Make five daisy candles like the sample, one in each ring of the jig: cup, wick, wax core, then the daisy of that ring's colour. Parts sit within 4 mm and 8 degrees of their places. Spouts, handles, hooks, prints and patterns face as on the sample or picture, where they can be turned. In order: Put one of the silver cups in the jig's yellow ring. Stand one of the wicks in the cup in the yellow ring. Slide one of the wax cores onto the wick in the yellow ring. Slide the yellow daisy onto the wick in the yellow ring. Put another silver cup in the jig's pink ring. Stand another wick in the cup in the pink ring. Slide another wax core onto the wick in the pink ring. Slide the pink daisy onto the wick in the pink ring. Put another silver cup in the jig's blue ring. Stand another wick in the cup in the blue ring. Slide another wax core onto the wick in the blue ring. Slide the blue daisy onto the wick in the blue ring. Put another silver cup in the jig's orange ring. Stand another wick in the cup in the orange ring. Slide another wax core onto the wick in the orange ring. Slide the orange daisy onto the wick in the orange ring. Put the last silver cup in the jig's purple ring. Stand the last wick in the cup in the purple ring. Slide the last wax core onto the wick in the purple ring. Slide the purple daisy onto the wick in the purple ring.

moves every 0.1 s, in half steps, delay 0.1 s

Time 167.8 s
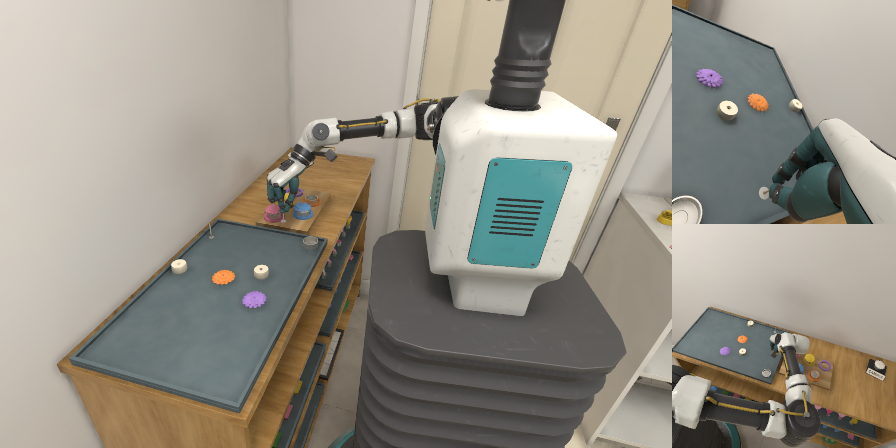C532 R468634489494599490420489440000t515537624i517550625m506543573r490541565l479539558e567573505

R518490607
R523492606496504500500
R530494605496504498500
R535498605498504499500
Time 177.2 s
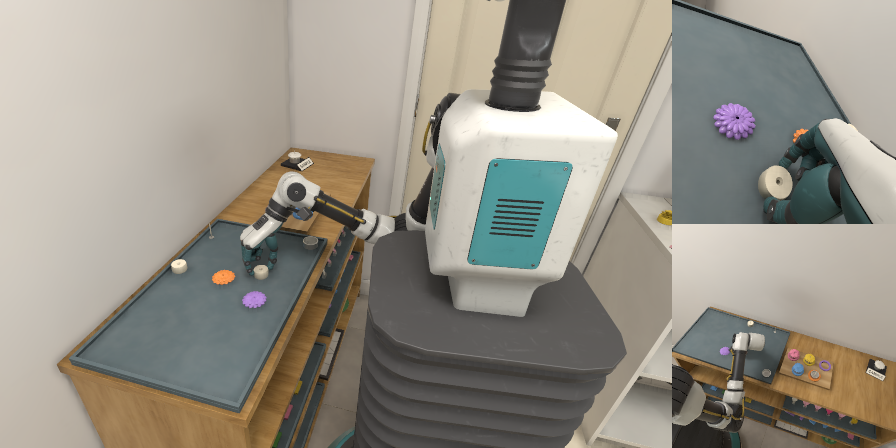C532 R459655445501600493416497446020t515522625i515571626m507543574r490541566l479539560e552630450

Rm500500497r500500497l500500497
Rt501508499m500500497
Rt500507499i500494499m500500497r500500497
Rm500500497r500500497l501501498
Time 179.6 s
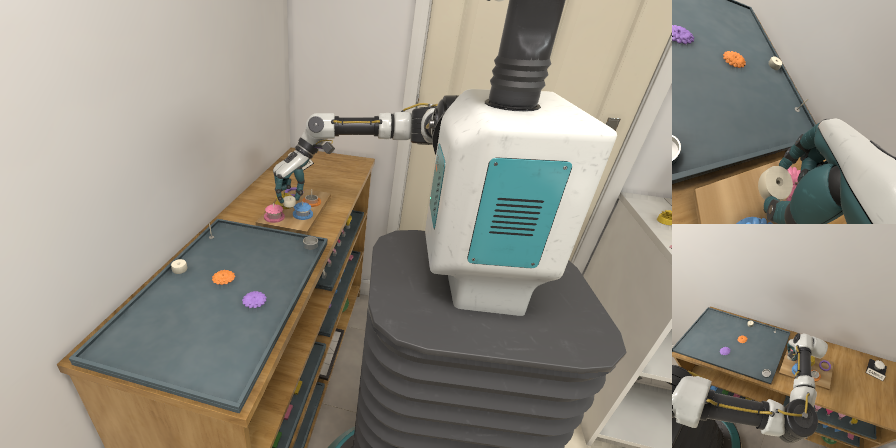C532 R471637512500600494412497452019t515522624i515570626m507544567r490541560l478540554e566575505

R544494599
R546496595501502498500t499506499r499500499l500500499
R544498585503502499500
R536506561
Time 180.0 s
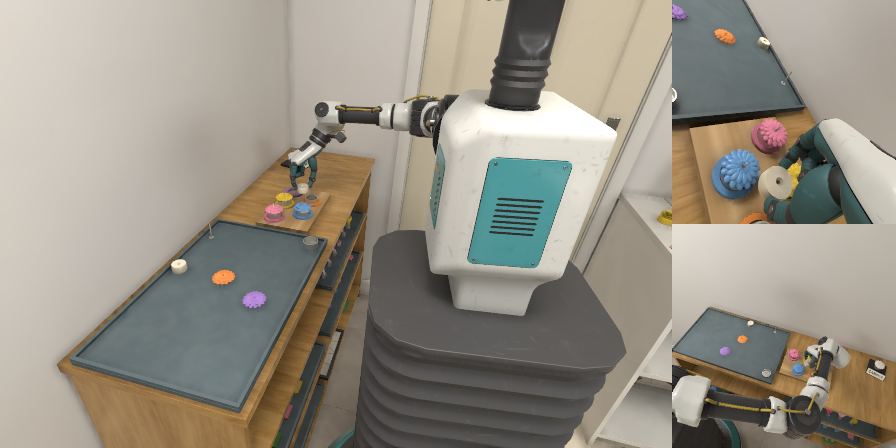C532 R479637533500600494411497454019t515522624i515570626m507544567r490541560l478540554e564572505

R523510534500502500500
R511508510
R504500500
hold
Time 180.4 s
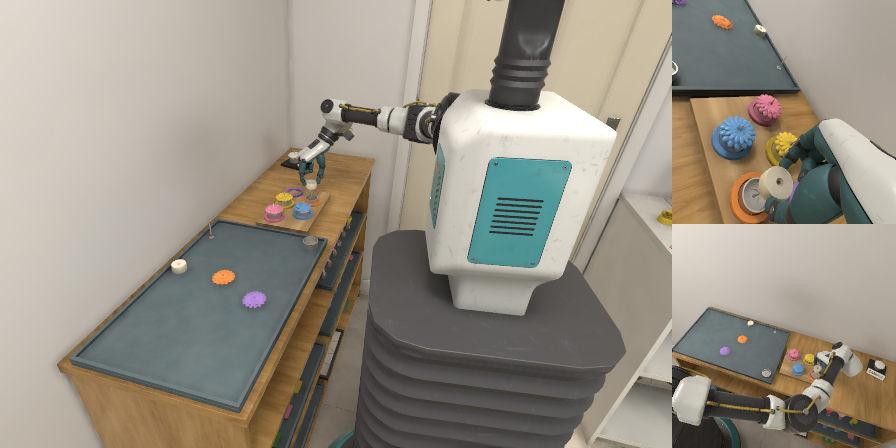C532 R484639542499600493411497455019t514522624i515570626m507544567r490541559l478540554e561576504

hold
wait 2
R503494495t501506499
hold
hold
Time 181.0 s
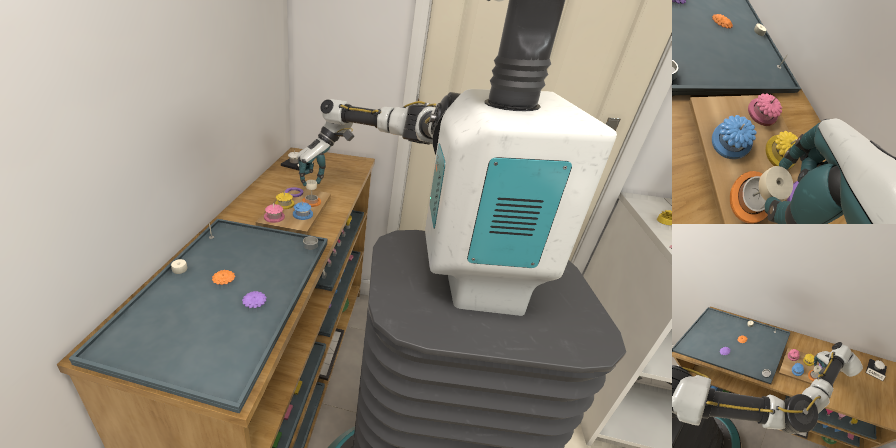C532 R484639542500600494411497455019t514522624i515570626m507544567r490541559l478540554e561576504

hold
R504498496
R504500496
R503506495
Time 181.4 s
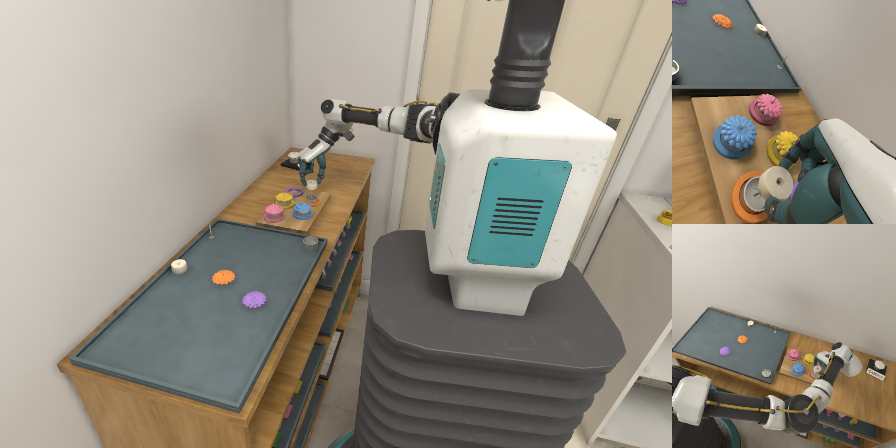C532 R485639542500600494411497455019t514522624i515570626m507544567r490541559l478540554e561575504

R502512496
R502524496
R502532496
R502534496
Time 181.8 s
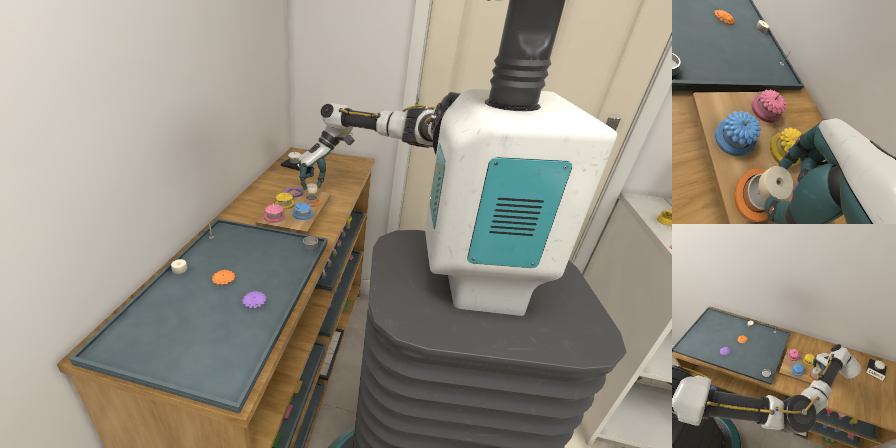C532 R485642542500600494411497455019t514522624i515570626m507544567r490541559l478540554e561578504

R502530496
R503526495
R502518496t501505499i501495499
Rt500502500i500498500
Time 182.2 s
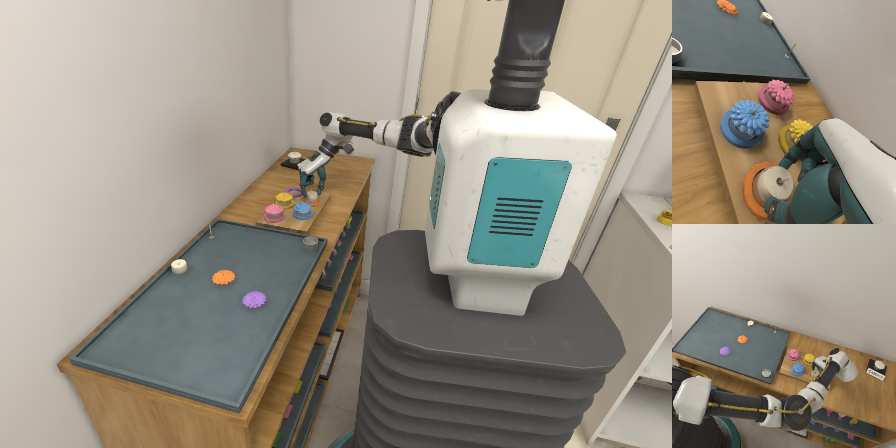C532 R485650542500600494411497455019t514522624i515570626m507544567r490541559l478540554e558583501

R502498496t500499500i500501500
Rt500497500i500503500
Rt500495500i500505500
Ri500506500m500500503r500500502l500499502
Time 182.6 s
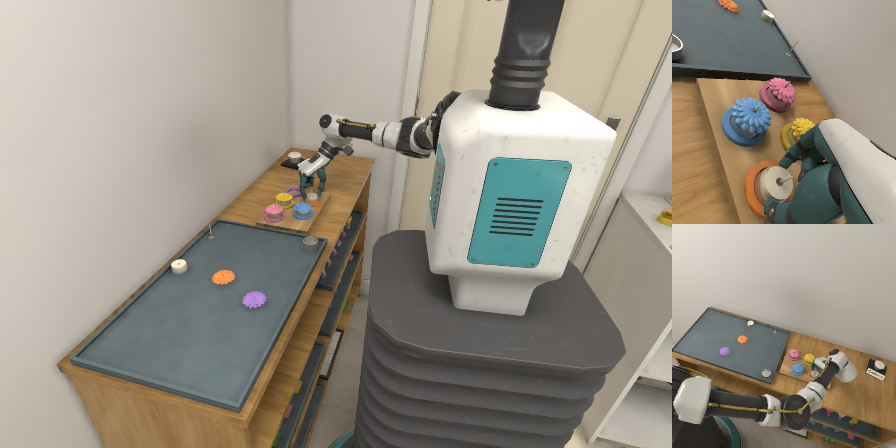C532 R485651542500600494411497455023t514520624i515572626m507544567r490541559l478540554e557585501

Rt501498500i500504500m500500505r500500503l501498503
Rt501500500i500501500m500500506r500500504l501498503
Rr500501503l501499503
Rm500500503r500500502
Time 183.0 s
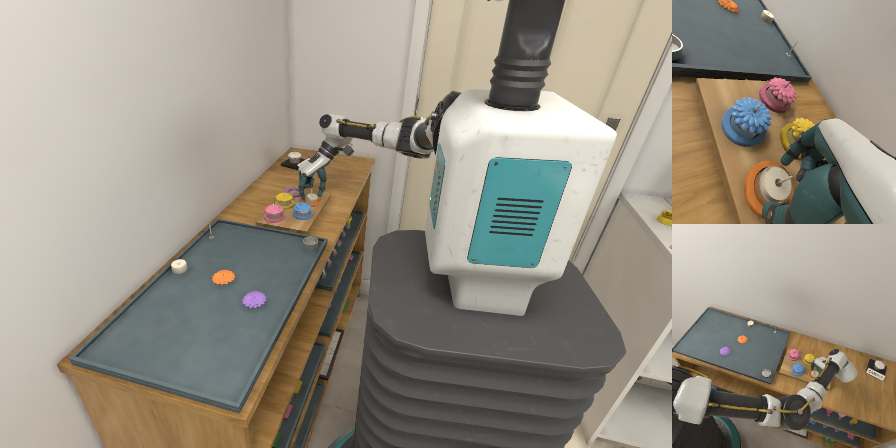C532 R485651542500600494411497455027t515517624i515576626m507543572r490541562l479538557e557585501

Rr500500502
Rl500501501
hold
Rr500499501l500501501
R502488496
R501472494r500499501
R491454482t500490500i500510500
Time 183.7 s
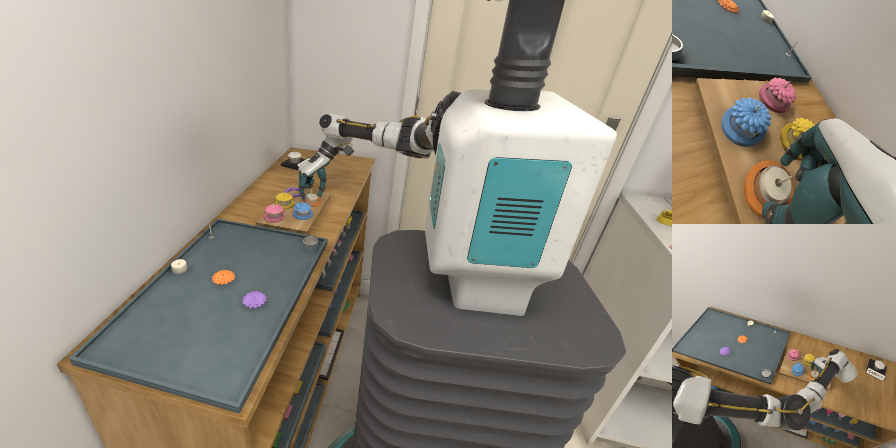C532 R485650542500600494411497455027t515517624i515576626m507543574r490541565l478539559e557584501

R476438463502502501500
R457444438502504501500
R444466416502506501500
R439488404500506500500
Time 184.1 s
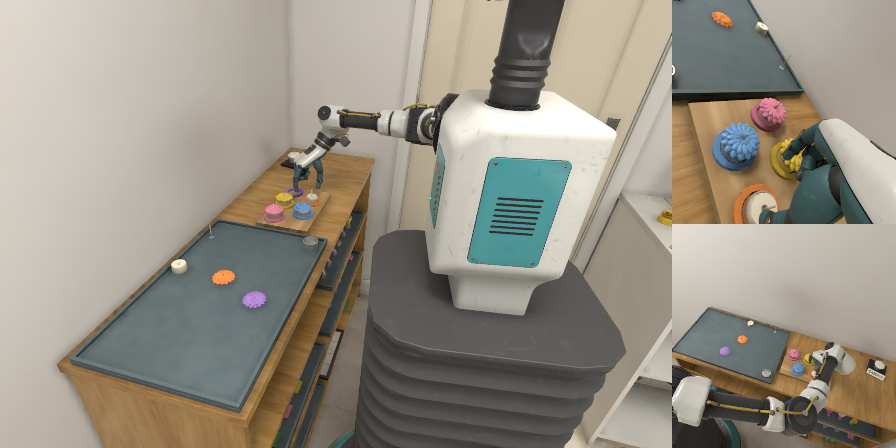C532 R481642538500600495410497456039t515509624i515585626m507543574r490540566l478539559e563576504

R438494401502506501500
R438496401502506501500
R440498401502506501500
R441500399502506501500
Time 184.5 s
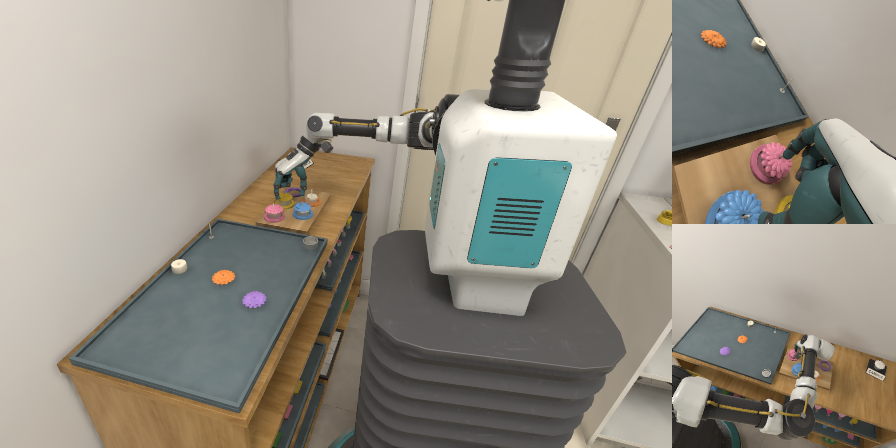C532 R468639517500600496408498460042t515507624i515586626m507543574r490540566l478539559e563582502

R446502399502506501500
R448502398502506501500
R451502397502506501500
R452502395502506501500
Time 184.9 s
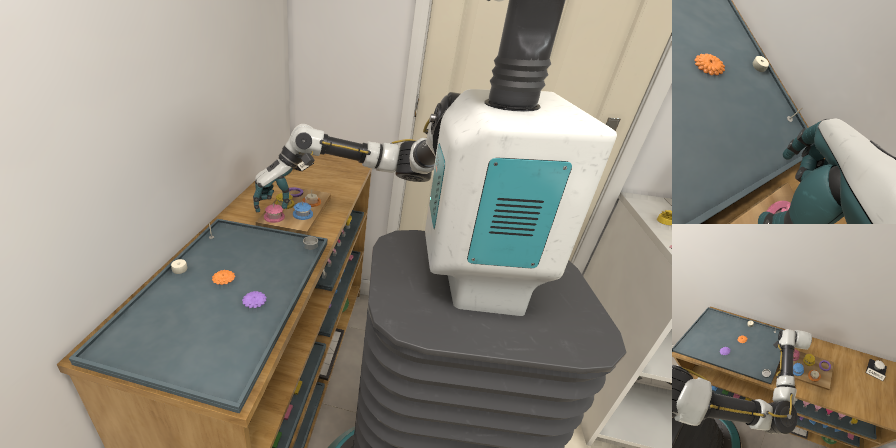C532 R456640496499600497407498464042t515507624i515586626m507543574r490540566l478539559e556601492

R455504394502506501500
R456504393503506499500
R458502392503506499500
R461502391503506499500
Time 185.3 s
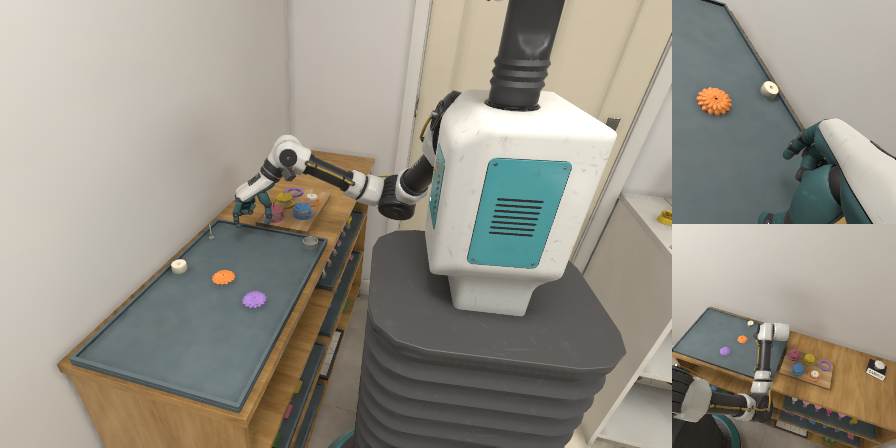C532 R447641475499600498405498468042t515507624i515586626m507543574r490540566l478539559e544618472

R464502390502506501500
R468502390502506501500
R473502394502506501500
R478500410
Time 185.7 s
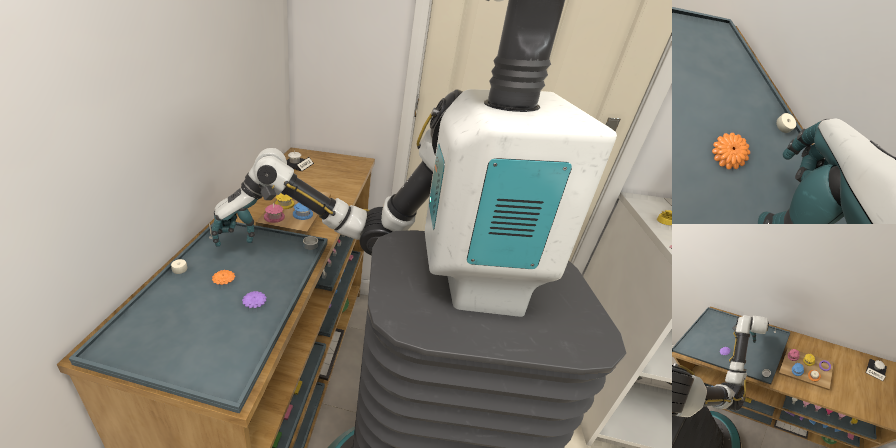C532 R440642453499600499404498472042t515507624i515586626m507543574r490540566l478539559e533627444

R485500436503504499500
R493500465
R498498486
hold
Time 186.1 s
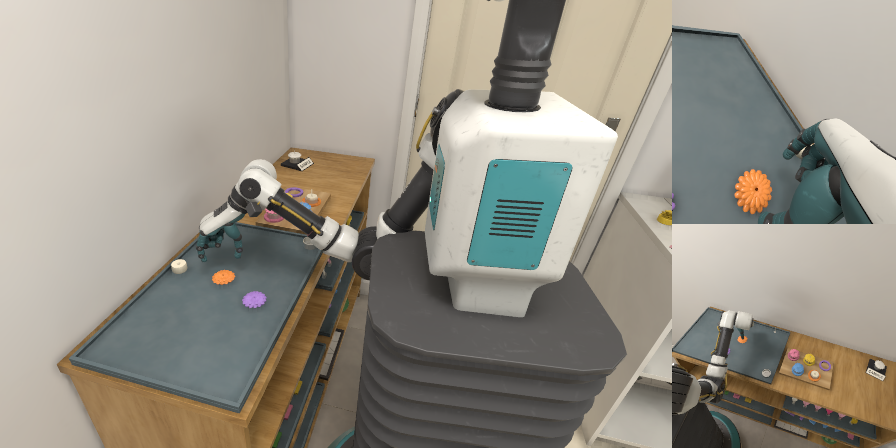C532 R436643440499600500403499475042t515507624i515586626m507543574r490540566l478539559e528627427

hold
hold
hold
R502522496
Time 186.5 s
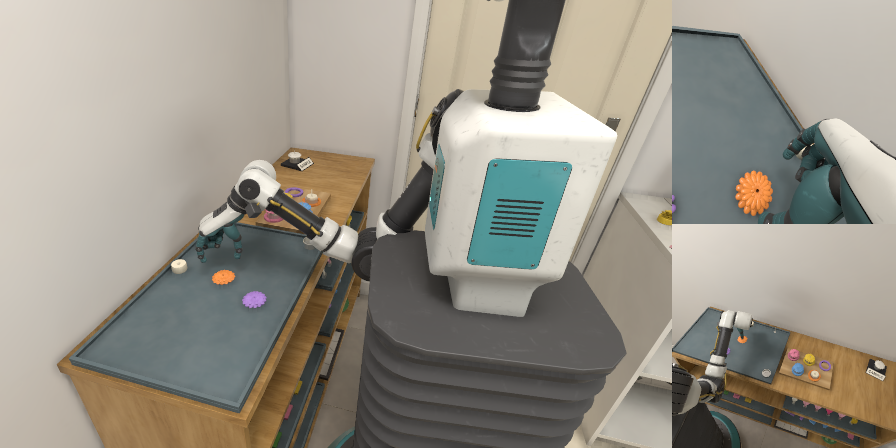C532 R436643440499600500403499475042t515507624i515586626m507543574r490540566l478539559e528627426

R501546498
R503562499
R503554499499500502500
R504540497
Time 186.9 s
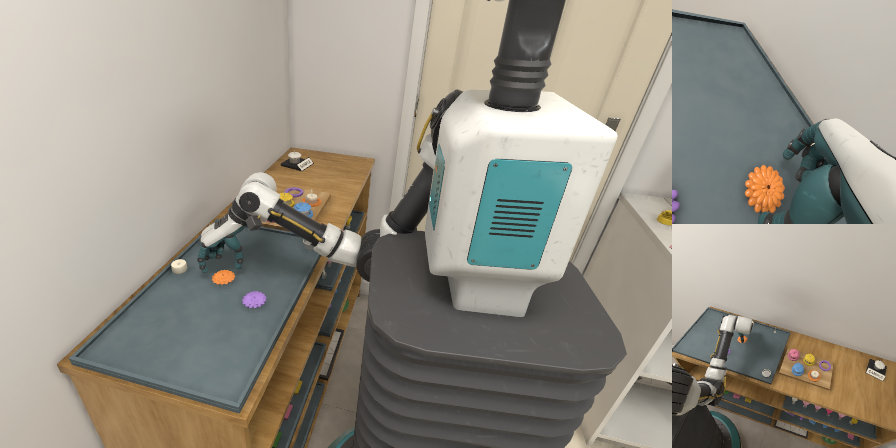C532 R436652440499600500403499475042t515507624i515586626m507543574r490540566l478539559e530628426

R503524499
R501508498
R501500498
hold
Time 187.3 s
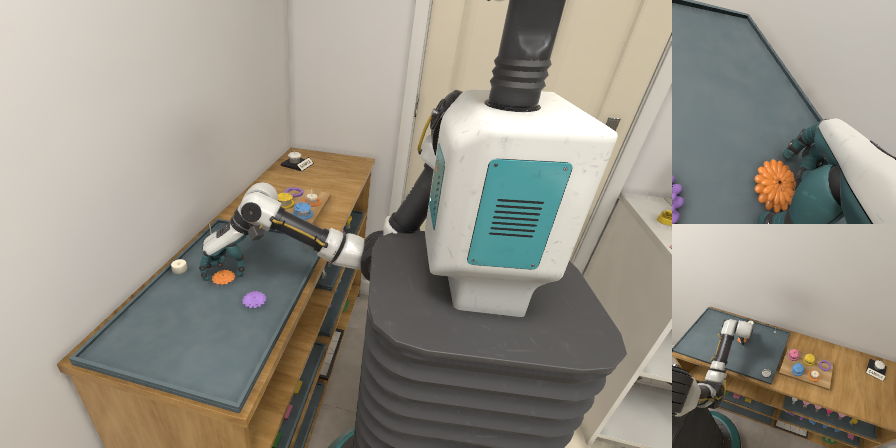C532 R436657440498600500403498475042t515507624i515586626m507543574r490540566l478539559e533629426

hold
Rt500505500i500497500
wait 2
Rt500505500i500497499
Ri500497499
Rt500499500i500496500
Rt501498500i500495500
Ri500495500
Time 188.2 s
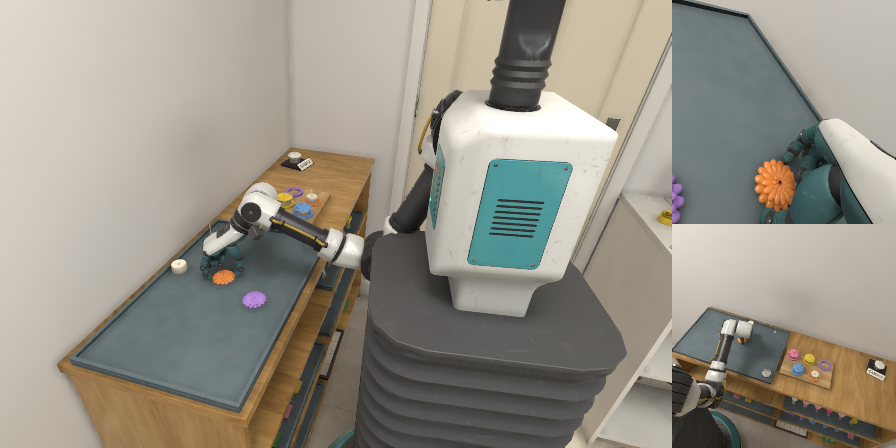C532 R436657440499600500403499475035t514511624i515580625m507543574r490540566l478539559e533629426

Rt500501500i500499500
Rt501507500i501497500m500500498r500500499l501500499
Rt501508500i501496500m500500497r500500497l501500497
Rm500500497
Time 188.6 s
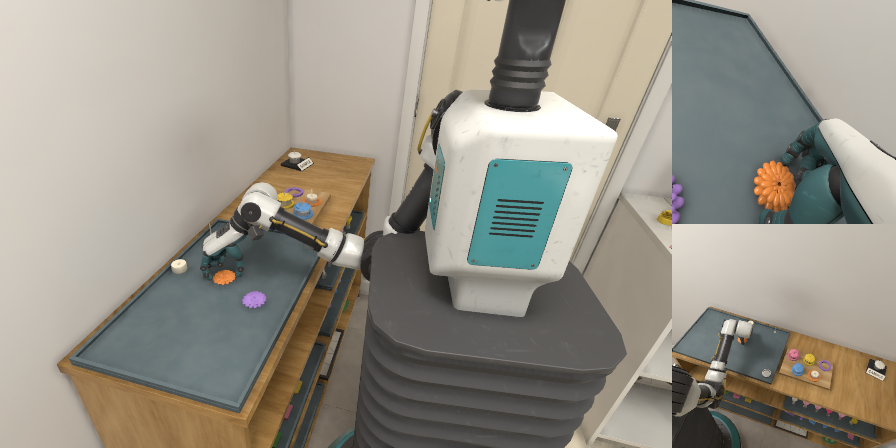C532 R436657440499600500403499475035t515511624i515578625m507543573r490540565l479539559e533629426

Rt500507500i500494500m500500497r500500497
Ri500494499m500500497r500500497l500500498
Rm500500497l500500498
R501496498m500500497r500501498
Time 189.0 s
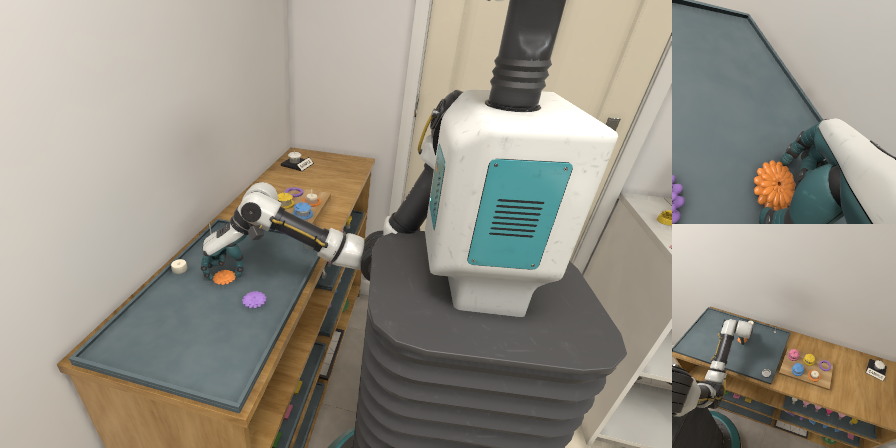C532 R436657440499600500403499475034t515511625i515577625m507543569r490540561l479540556e533629426

R502482501l500501498
R504466506
R510448534500498500500m500501499r500501499
R519444564500496500500
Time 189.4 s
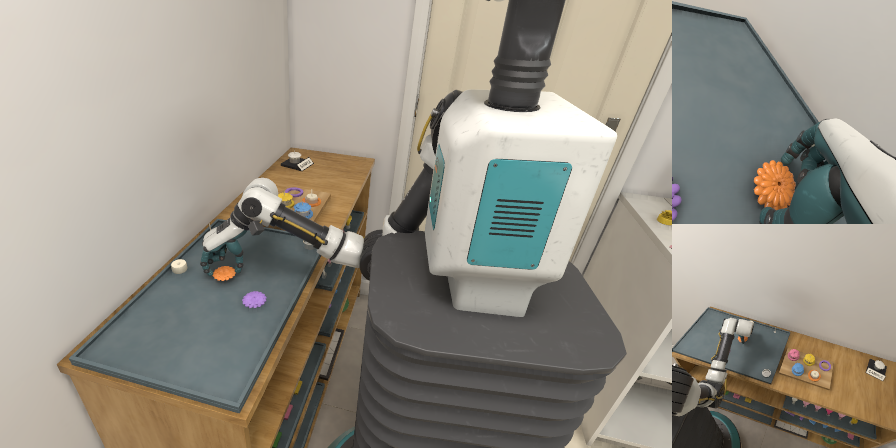C532 R437653441499600500403499475033t515512625i515577625m507544567r490541560l478540554e532629427

R526446587500494500500
R530454596500492500500
R534464602500492500500
R538478602500494500500
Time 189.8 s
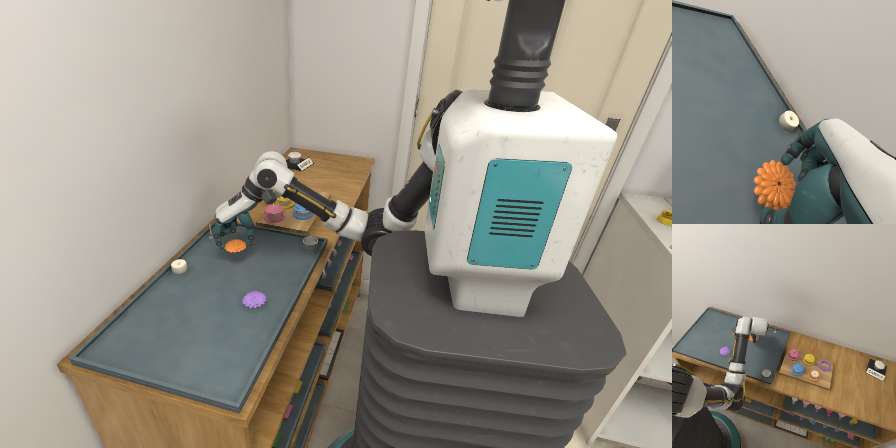C532 R441643459499600500405499470034t515512625i515577625m507544566r490541559l478541553e534627447

R540486603500494500500
R543488602500492500500
R544488603500492500500
R545490601500494500500
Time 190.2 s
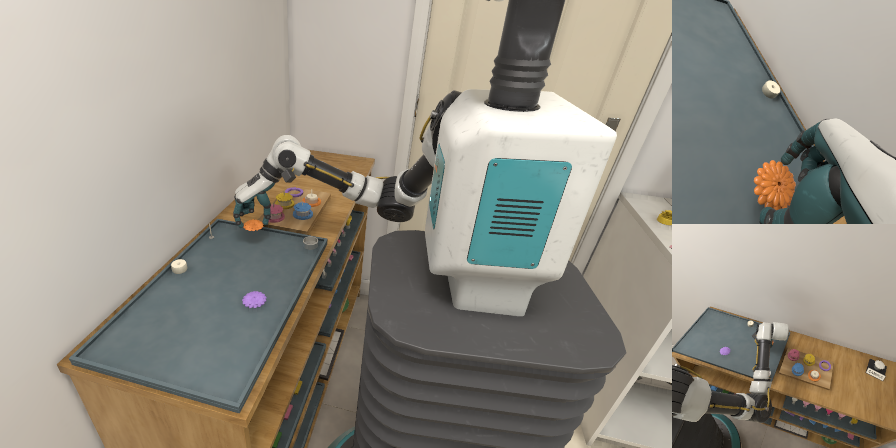C532 R449641480499600500406499465034t515512625i515577625m507544566r490541559l478541553e545617474

R548488600500494500500
R551488599500492500500
R552488598499492502500
R554490597499494502500
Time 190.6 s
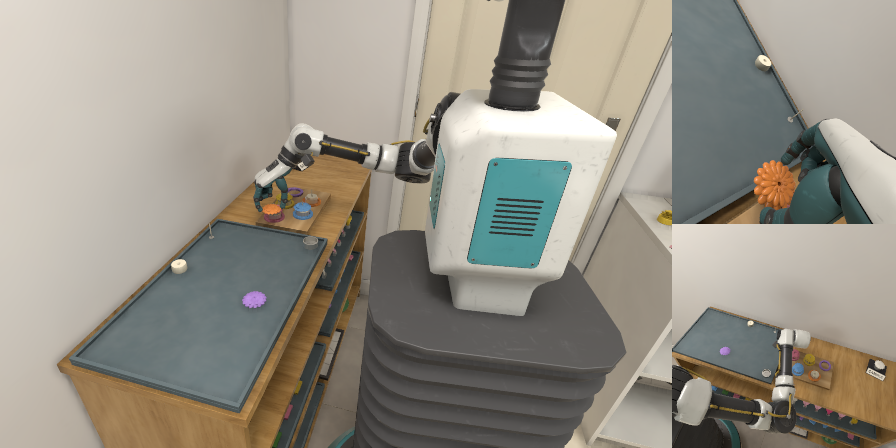C532 R459640501499600500408499461034t515512625i515577625m507544566r490541559l478541553e557599493

R557492596500494500500
R560494595500492500500
R563496592500492500500
R562496590500494500500
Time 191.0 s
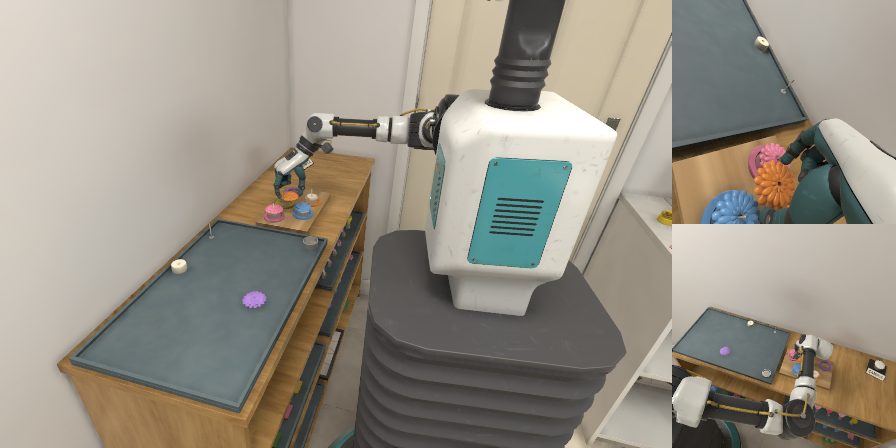C532 R469639519498600500410498457034t515512625i515577625m507544566r490541559l478541553e564580503

R564496586501494498500
R561498575501494498500
R546504555500494500500
R529510530
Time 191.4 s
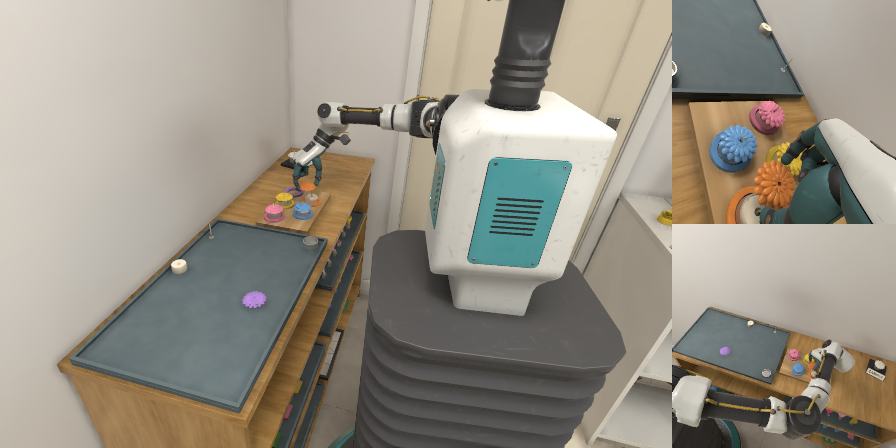C532 R481639537499600500412499453034t515512625i515577625m507544566r490541559l478541553e564572505

R513508509
R506500501501500498500
hold
R502496496
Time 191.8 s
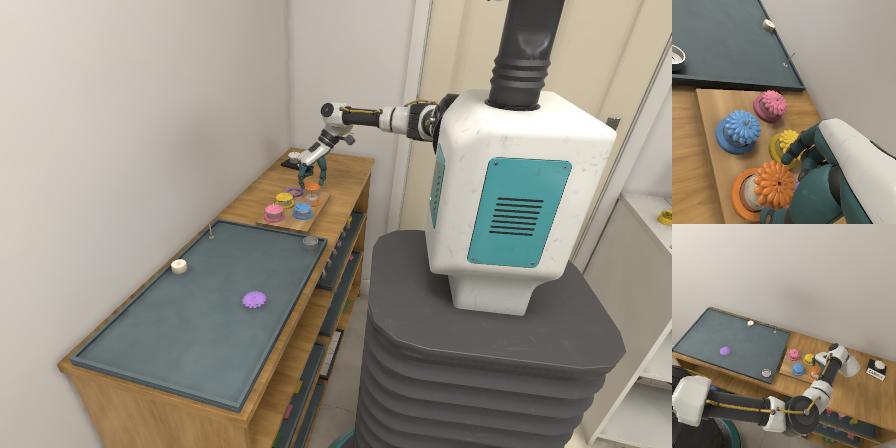C532 R484641542499600499412498452034t515512625i515577625m507544566r490541559l478541553e563575505

hold
hold
R502498496
R502500496
R502508496
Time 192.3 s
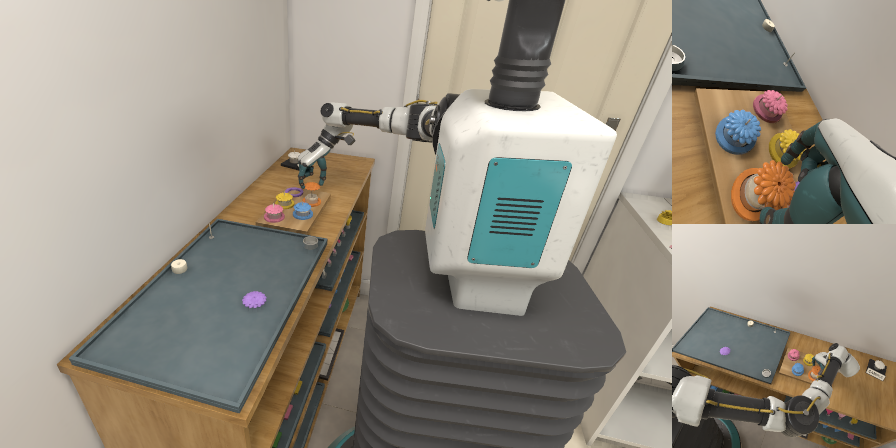C532 R484641542499600499412499452034t515512625i515577625m507544566r490541559l478541553e563575505

R502514496
R502522496
R502524496
R502522496
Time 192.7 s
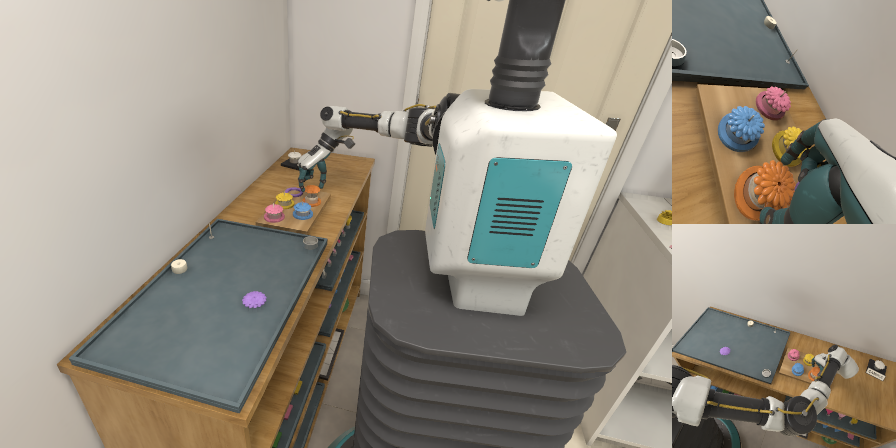C532 R484645542499600499412498452034t515512625i515577625m507544566r490541559l478541553e562578504

R500516496t500505500i500496500
R502506496t500502500i500499500
Rt500499500i500501500
Rt500496500i500503500
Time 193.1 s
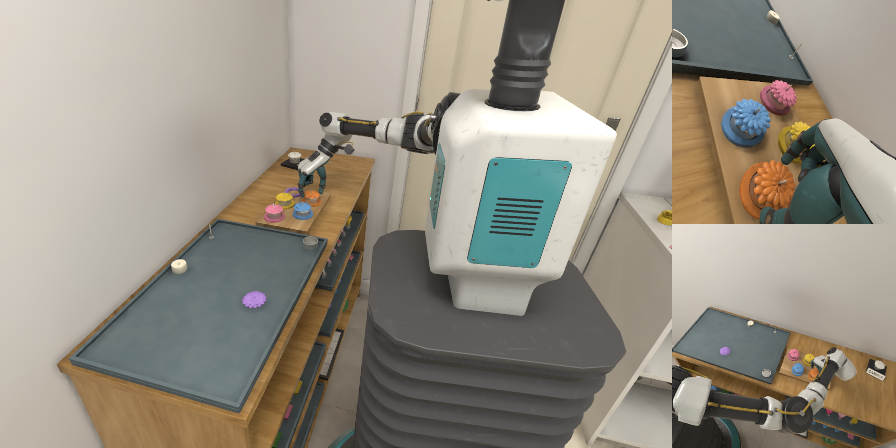C532 R484649542499600499412498452034t515512625i515578625m507544566r490541559l478541553e560582502

Rt500494500i500505500
Rt500491500i500511500m500499504r500500502l500499502
Rt500495500i500509500m500499505l500499504
Ri500505500m500500506
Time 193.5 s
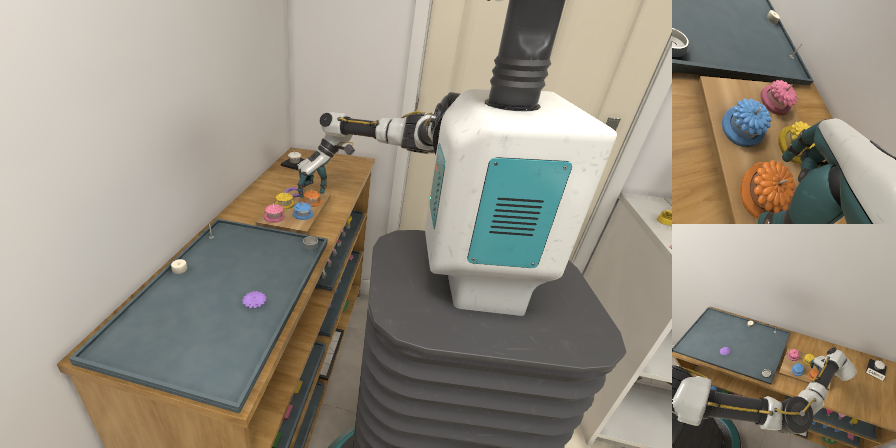C532 R484649542499600499412499452041t514507625i515582625m507544566r490541559l478540553e560582502

Rt500501500r500500502l501499504
Rm500500503r500500502l500500502
Rr500500502l500500502
Rr500500502l500500501
hold
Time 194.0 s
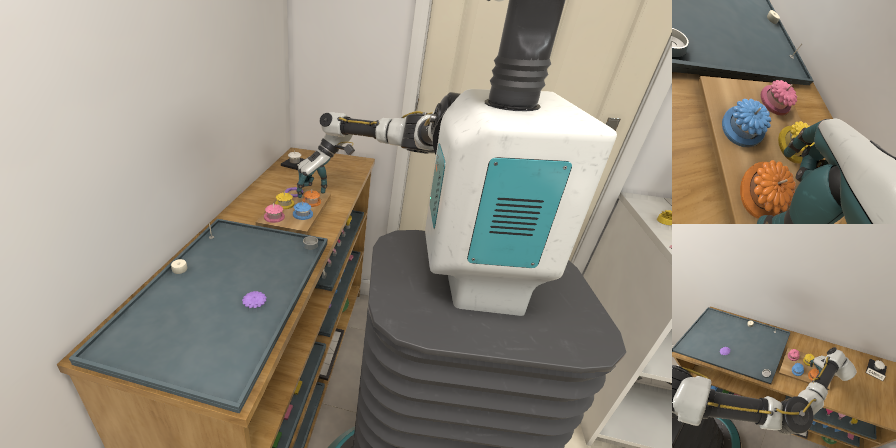C532 R484649542499600499412499452047t514504625i515589625m507544573r490541563l478539559e560582502

Rr500500502
R500488496r500499501
R498474495r500499501
R486458484500508500500t500510500i500490500r500499501
R463450466500520500500t501506500i501493500r500499500
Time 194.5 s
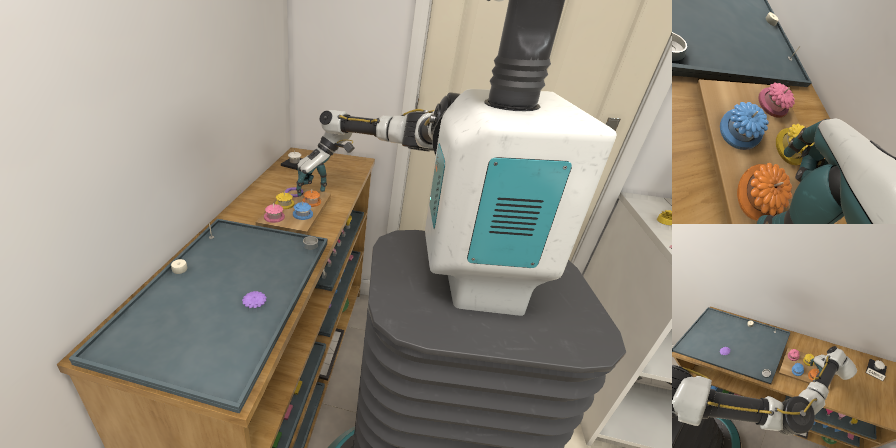C532 R484646542499600499412499452047t514504625i515589625m507543574r490540566l478539559e561580503

R448458447500530500500t500501500i500497500
R440474436500536500500t500502500i500497500
R444488434500538500500
R450494435499540502500t500502500r500500501
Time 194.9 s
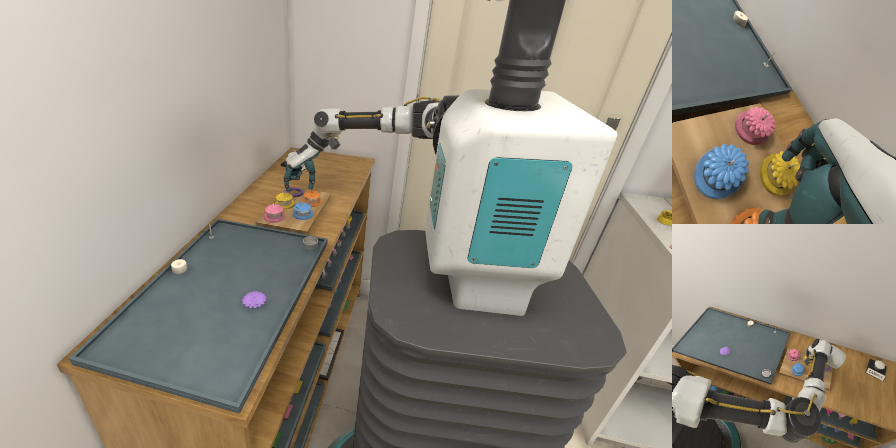C532 R474639532499600500404499472037t514510625i515582625m507543574r490540566l478539559e566573505

R459496435499540502500t500503500
R466498434499540502500t501506499i501492499r500501500
R475498434502540501500t502516498i502483498m500500497r500500497l501501498
R483498436502540501500t500501500i500501500m499500500r500501500l501500500
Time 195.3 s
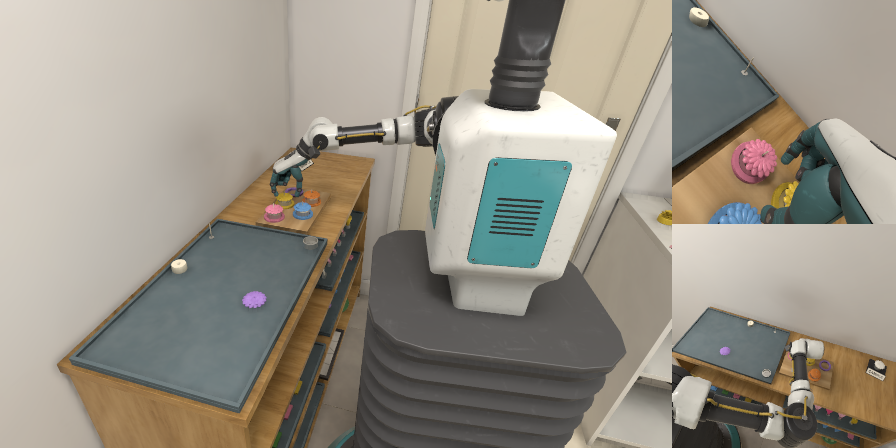C532 R466639519499600500400499499029t515515624i515575625m507543574r490540566l478539559e568577504

R493498438502540501500r500500501
R502500438500540500500m500500502
R511500438500540500500
R519500440500540500500
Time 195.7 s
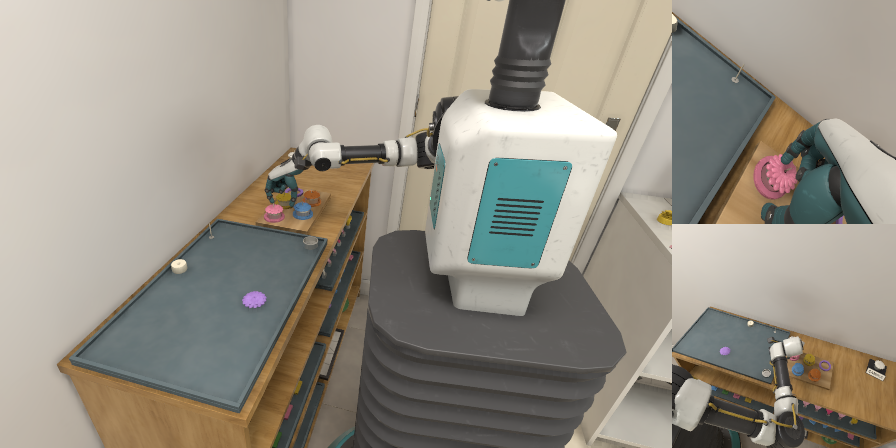C532 R465640506499600500403499526030t515515625i515578625m506543574r490540566l479539559e570591498

R528502440500540500500t500499500i500501500
R537502440500540500500
R544502439502540501500
R552502441503538499500
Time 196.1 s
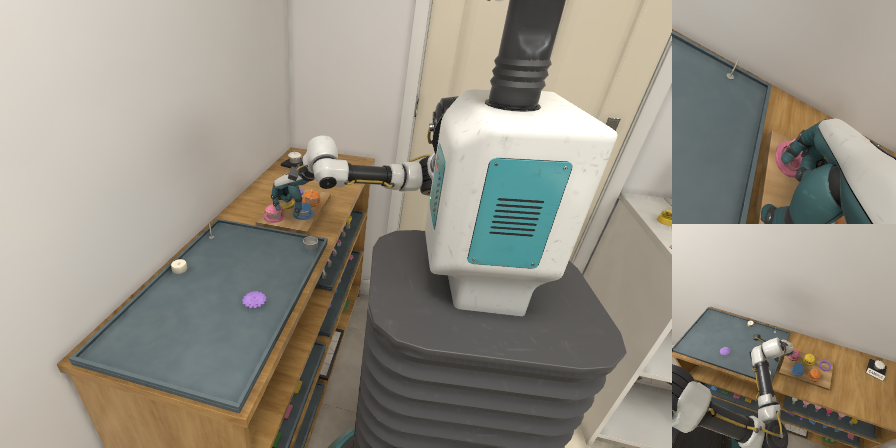C532 R470640496498600501413498549032t515515625i515579625m506543574r490540566l479539559e572605488

R560502443501538498500
R565502446501536498500
R559502454500530500500
R544502466501522498500
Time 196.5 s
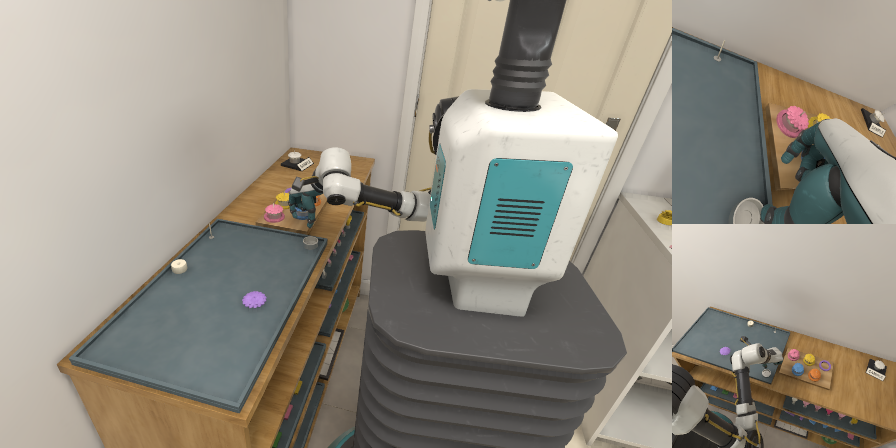C532 R482641485498600502430497571032t515514625i515579625m506543574r490540566l479539559e576620470

R526500480499512497500
hold
R501498498
hold
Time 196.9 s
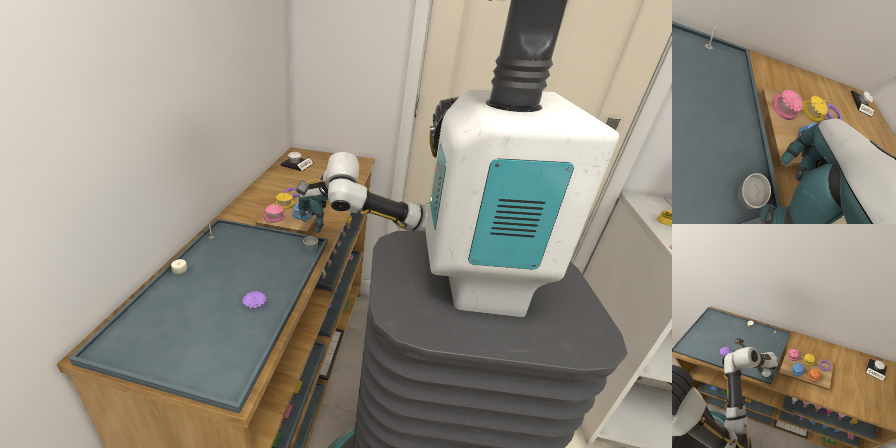C532 R488641480499600502438498578032t515514625i515579625m506543574r490540566l479539559e579625461

R499498497
hold
hold
R496498498
